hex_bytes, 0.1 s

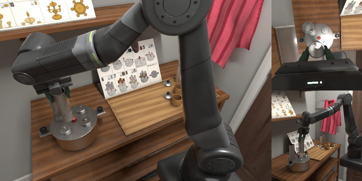R -286 410 472, -13 96 26, 89 0 46, 49. Base. Camera 703, 0 63 78, 100 1 0

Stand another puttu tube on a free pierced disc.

7D07AB846800800800AC8800800800
